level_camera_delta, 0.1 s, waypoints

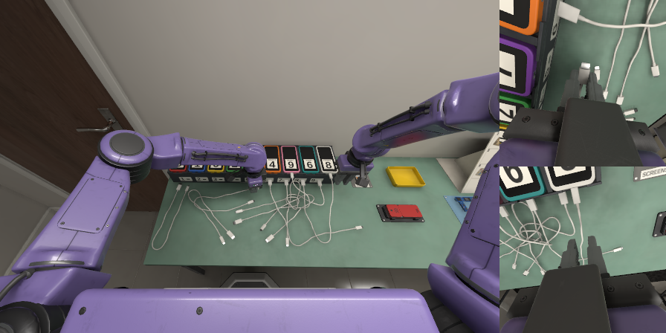R 334 590 350, 0 100 0, 100 0 -2, 18. L 14 675 366, 1 100 0, 16 0 -99, 15. Base. Head 0 55. Camera 1541, 0 82 57, 100 0 0

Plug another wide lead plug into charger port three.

R500500500501500500500 L442489506499435500485 B500500500 E501500
